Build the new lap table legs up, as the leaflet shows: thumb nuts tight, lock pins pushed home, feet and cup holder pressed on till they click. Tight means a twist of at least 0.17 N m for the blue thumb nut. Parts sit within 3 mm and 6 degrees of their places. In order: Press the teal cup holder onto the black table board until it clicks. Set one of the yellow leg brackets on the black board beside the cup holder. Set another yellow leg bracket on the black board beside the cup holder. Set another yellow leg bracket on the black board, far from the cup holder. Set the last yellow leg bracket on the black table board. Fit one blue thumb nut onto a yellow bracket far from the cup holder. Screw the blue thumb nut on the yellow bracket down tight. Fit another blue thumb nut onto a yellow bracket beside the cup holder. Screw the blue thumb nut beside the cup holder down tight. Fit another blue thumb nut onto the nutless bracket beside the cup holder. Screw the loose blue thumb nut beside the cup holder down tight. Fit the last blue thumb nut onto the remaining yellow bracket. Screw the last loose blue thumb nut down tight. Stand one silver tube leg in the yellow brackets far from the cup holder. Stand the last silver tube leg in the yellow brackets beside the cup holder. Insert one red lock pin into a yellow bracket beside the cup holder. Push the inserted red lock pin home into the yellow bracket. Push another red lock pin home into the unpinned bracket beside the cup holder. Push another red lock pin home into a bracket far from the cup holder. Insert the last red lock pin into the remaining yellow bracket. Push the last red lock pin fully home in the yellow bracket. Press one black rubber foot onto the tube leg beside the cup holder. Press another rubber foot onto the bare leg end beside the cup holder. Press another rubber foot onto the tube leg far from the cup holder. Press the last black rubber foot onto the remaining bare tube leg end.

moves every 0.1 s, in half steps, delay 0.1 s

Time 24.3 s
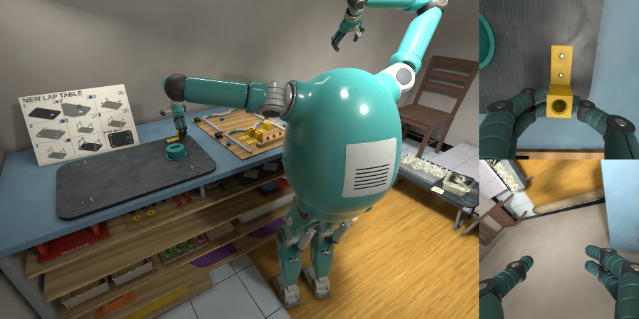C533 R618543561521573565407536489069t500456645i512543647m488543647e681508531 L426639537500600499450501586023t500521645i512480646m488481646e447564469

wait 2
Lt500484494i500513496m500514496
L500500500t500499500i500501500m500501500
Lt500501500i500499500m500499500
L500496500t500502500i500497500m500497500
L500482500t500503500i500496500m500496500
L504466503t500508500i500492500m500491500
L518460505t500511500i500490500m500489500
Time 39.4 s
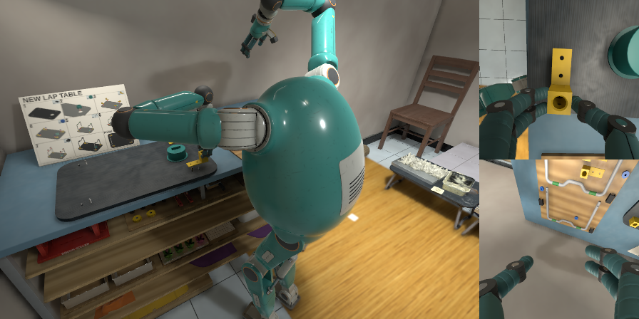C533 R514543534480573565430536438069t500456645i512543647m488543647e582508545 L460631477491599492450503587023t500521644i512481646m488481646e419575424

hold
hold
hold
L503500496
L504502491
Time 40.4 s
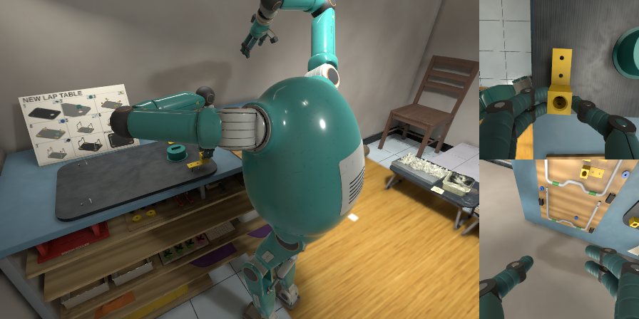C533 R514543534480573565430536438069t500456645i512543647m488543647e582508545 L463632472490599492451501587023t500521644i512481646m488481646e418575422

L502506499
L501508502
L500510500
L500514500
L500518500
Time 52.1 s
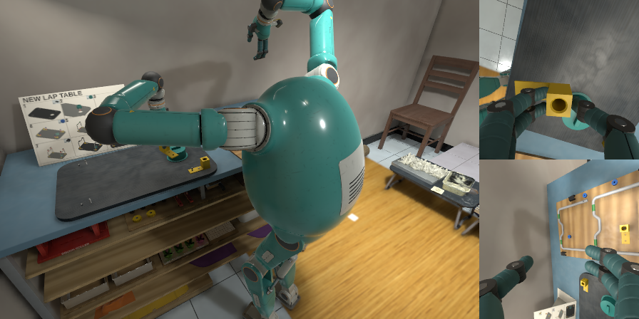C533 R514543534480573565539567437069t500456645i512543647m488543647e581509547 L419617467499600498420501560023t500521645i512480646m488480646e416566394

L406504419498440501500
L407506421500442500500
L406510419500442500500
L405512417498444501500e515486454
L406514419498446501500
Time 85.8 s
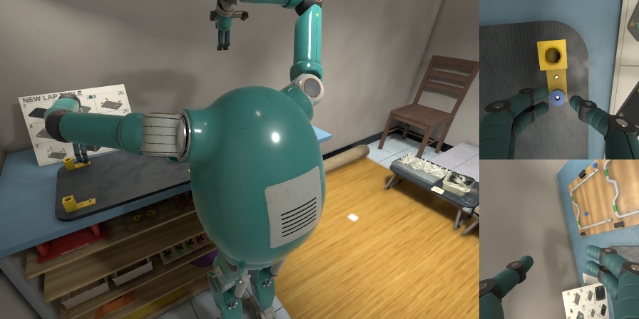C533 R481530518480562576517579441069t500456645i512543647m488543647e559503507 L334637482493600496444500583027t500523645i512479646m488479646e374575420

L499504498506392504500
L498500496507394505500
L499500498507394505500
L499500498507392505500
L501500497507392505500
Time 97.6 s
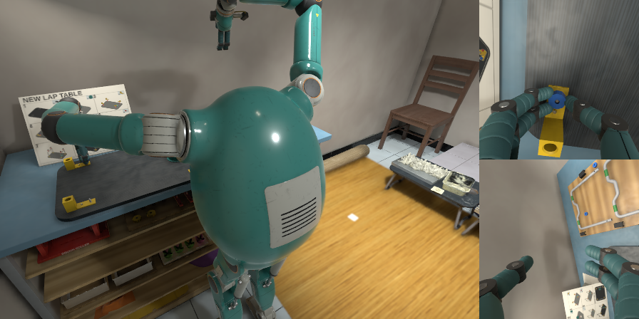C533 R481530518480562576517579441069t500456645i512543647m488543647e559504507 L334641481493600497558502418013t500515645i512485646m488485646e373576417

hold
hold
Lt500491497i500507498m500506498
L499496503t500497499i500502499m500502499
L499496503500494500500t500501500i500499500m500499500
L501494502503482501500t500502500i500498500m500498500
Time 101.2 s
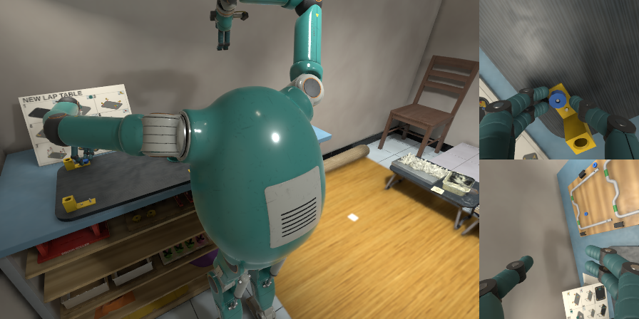C533 R481530518480562576517579441069t500456645i512543647m488543647e559504507 L334641481493600497502497400026t500522645i512479646m488479646e373578417

hold
L500500500500500500500
hold
Lt500497500i500504500m500504500
L500500500500504500500t500496500m500505500
L500500500500508500500i500504500
L499500498500508500500t500496500i500504500m500505500
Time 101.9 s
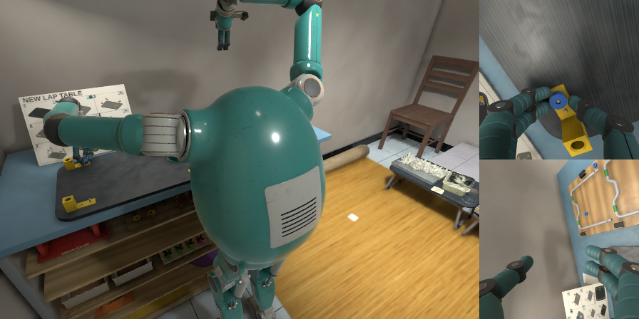C533 R481530518480562576517579441069t500456645i512543647m488543647e559504507 L334641481493600497501497400020t500519645i512482646m488483646e373578417

L499500498499516498500t500499500i500500501m500501500
L498500501496550497500t500496499i500503499m500503499
L498500501494586496500t500491496i500507497m500507497
L498500501493602495500t500486494i500511496m500510496
L499498503493608495500t500488495
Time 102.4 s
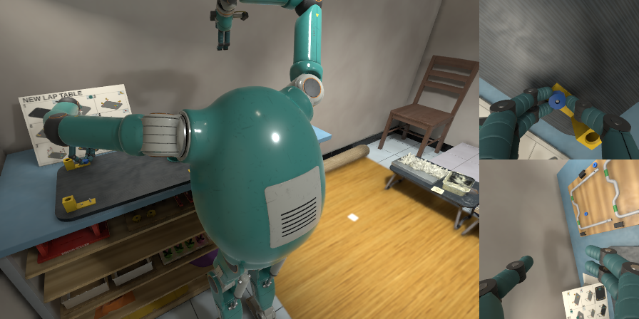C533 R481530518480562576517579441069t500456645i512543647m488543647e559504507 L334641481494600497456494410014t500516644i512484646m488485646e373578418

L499498503493606495500t500488495i500510497m500510497
L499498503494606496500
L499498503494606496500
L499498503493608495500
L501498502493608495500
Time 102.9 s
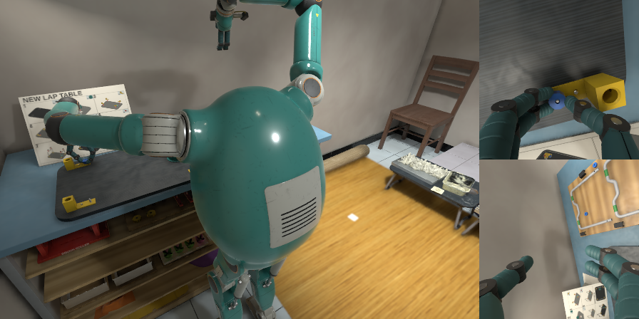C533 R481530518480562576517579441069t500456645i512543647m488543647e559504507 L333641482494600496400494500013t500515644i512485646m488486646e374577419

L501498502494606496500
L501498502494606496500
L501498502492606497500
L501500502491606496500
L501500502493606495500
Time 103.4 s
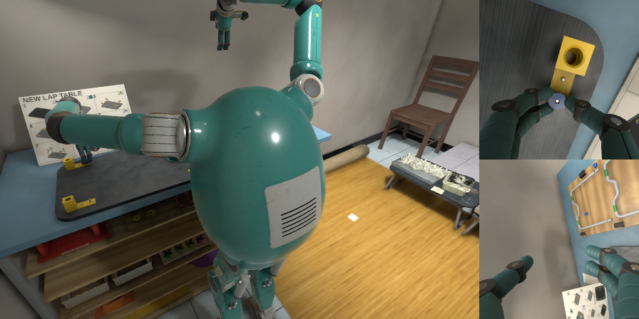C533 R481530518480562576517579441069t500456645i512543647m488543647e559504507 L334641482493600495438500579013t500515644i512485646m488486646e374577420

L503498501493608495500
L502498499494608496500
L502498499494606496500
L500498500494598496500
L500498500496560497500
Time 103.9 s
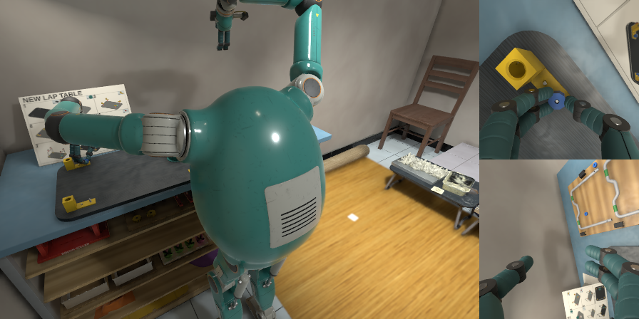C533 R481530518480562576517579441069t500456645i512543647m488543647e559504507 L334641482492600496533507594012t500515644i512484646m488486646e374577419

L500498500497522499500
hold
hold
L500498500499534498500t500486495i500512495m500513495
L500498500496566497500t500481491i500517492m500518492
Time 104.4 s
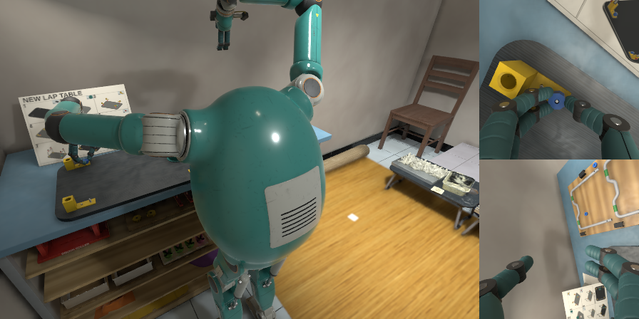C533 R481530518480562576517579441069t500456645i512543647m488543647e559504507 L335641482493600496558508581012t500515644i512485646m488486646e374576419

L500498500494578496500t500480490i500518492
L500498500494580496500t500479490i500519492m500519491
L500498500495580498500m500519491
L500498500496580497500
L499498498496580496500
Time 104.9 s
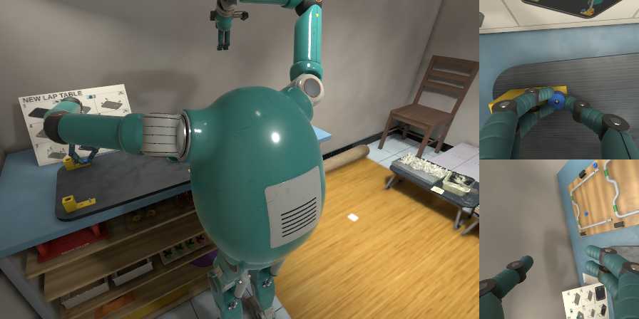C533 R481530518480562576517579441069t500456645i512543647m488543647e559504507 L335641481492600496598508520011t500514644i512485646m488486646e373576418

L498498501494574496500
L498498501497548499500
L500498500500518500500
L500498500
hold
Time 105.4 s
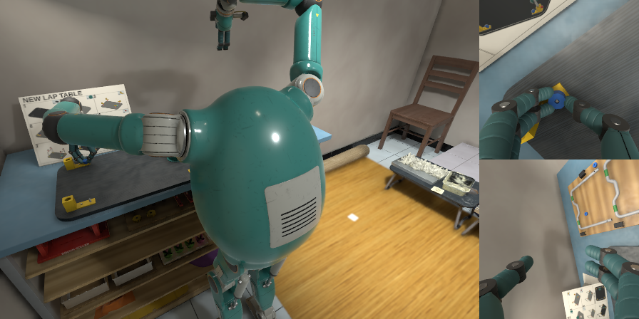C533 R480530518480562576517579441069t500456645i512543647m488543647e559504507 L335641481493600497599507485011t500514644i512485646m488487646e373576417

R503502501500502500500t500504500i500496500m500496500 Lt500484493i500514494m500514494
R513518509496510502500t500512500i500488500m500488500 Lt500494498i500505498m500505498
R528538520494522501500t500512500 L500496500t500501500i500499500m500499500
R543558532488536504500t500512500i500488500m500488500 Lt500502500i500498500m500498500
R555574540485550505500t500504499i500497499m500497499 L500494500t500503500i500497500m500497500
R560582544483560506500t500515497i500489498m500489498 Lt500503500i500497500m500496500
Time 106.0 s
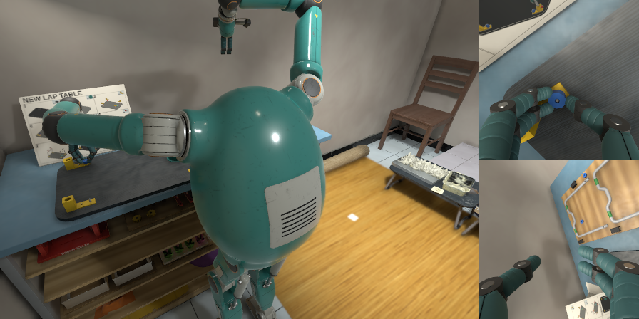C533 R488540523495566575501575434045t500469645i512531647m488531647e560507511 L335641481492600497599507485016t500517645i512483647m488485647e373576417

R561582546481566507500t500503499i500497499m500497499e505524524 L501496502i500497500
R561582546481570512500t500514497i500489498m500489498e513516513 L501490502
R560578544482572513500t500495502i500501501m500501501e519514511 L500480500t500501500m500497500
R557574543483572515500i500502501m500502501e517526521 L500472500t500502500i500499500m500497500
R554574542484572517500e522536527 L500476500
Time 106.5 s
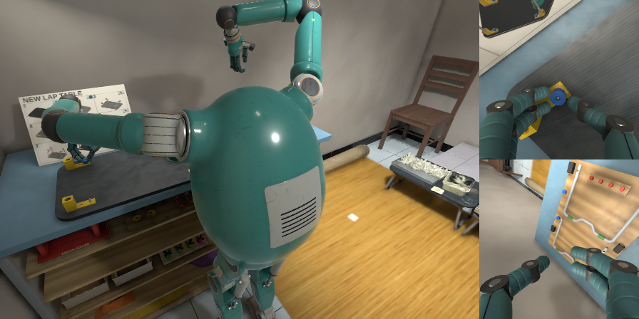C533 R506562535530579554451561438029t500478644i512523645m488523645e564513516 L334637481492600497599507484023t500520645i512479647m488481647e373574417

R554574542487572518500e530538525 L500486500t500502501
R556570541490572521500t500499500
R555568540493570521500
R556570541493570521500 Lt500501500
R556570541495572522500
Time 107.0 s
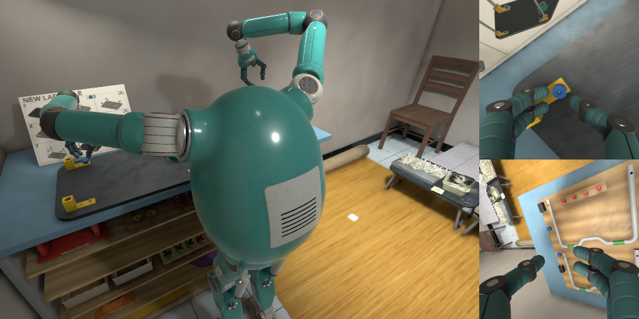C533 R522583546539590519411542481038t500472646i512527646m488527646e575525522 L335634481492600497599507484026t500522646i512479647m488479647e373573417

R558570540497572521500e555540502
R560572540500570522500e556540497
R561574541503572523500
R563576542504570522500
R566578543508570521500
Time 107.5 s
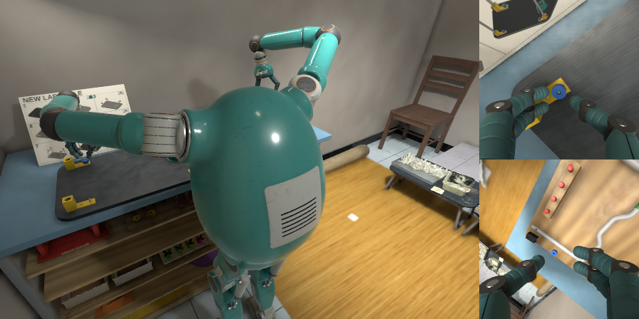C533 R538603556523597496413523545038t500472646i512527646m488527646e591537521 L335635481492600497598507484027t500523645i512479647m488479647e373573417

R568582542510570520500
R568584542510566520500
R563582542511560517500
R559580538511550513500
R546566529508534507500 L500500500
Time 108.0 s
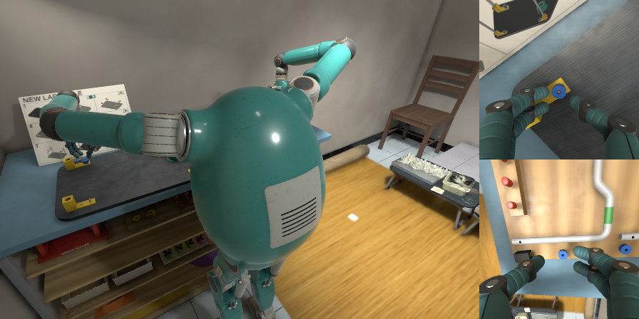C533 R555626568503600496453505588038t500472646i512527646m488527646e602546516 L335634481492600497599507484027t500523645i512479647m488479647e373573417

R529548517504520504500
R511526508504510503500
hold
R500500500
hold
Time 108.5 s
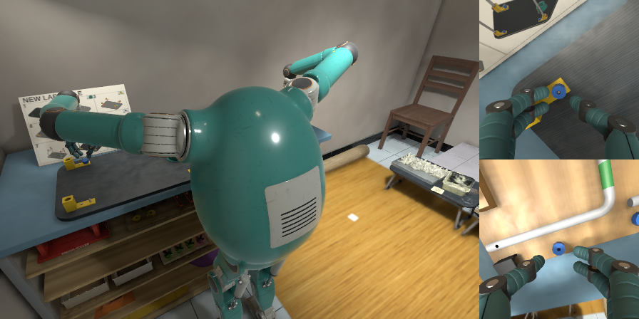C533 R561635571500600500466500594038t500472646i512527646m488527646e603547516 L335634481492600497599507484027t500523645i512479647m488479647e373573417

R500502500t500504500i500497500m500497500
R501514497500498500500t500505500i500496500m500496500
R501528497t500505500i500496500m500496500
R499536498t500505500i500496500m500496500
R500538500t500505500i500496500m500496500e486502512
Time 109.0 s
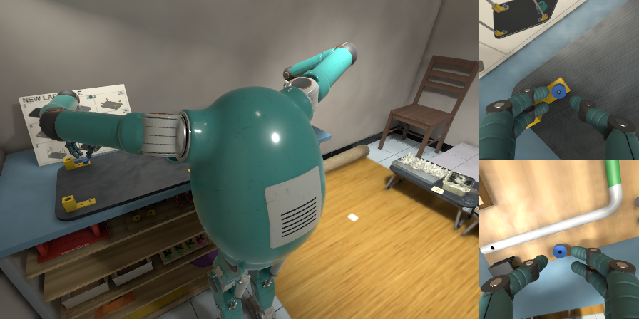C533 R561640571500600500465500594029t500477646i512523646m488523646e602548517 L335634481492600497599507484027t500523645i512479647m488479647e373573417

R500532500t500505500i500496500m500496500
R500522500t500505500i500496500m500496500
R502512499t500505500i500496500m500496500
Rt500505500i500496500m500496500
Rt500505500i500496500m500496500
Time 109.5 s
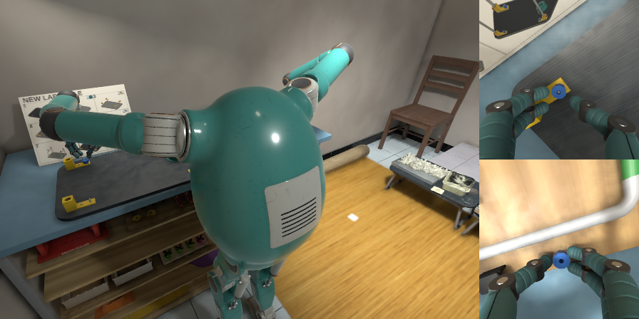C533 R561646571500600500465500594017t500484646i512518646m488518646e600549519 L335634481492600497598507484027t500523645i512479647m488479647e373573417

R500500500t500501500i500501500m500501500
Rt500506498i500496499m500496499
Rt500511495i500492497m500492497
R500496500t500515493i500488496m500488496
R497478504500498500500
R489460510502494499500t500514494i500488496m500488496
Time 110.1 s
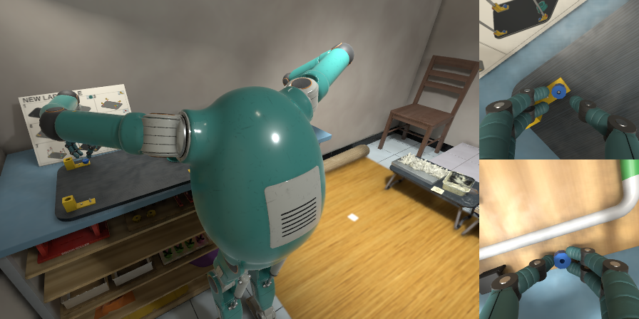C533 R561645571500600500465500594013t500487645i512517646m488517646e601548519 L335634481492600497599507484027t500523645i512479647m488479647e373573417

R472450529500482500500
R452444551500468500500
R429444560500456500500
R415448553500448500500
R402458519500442500500
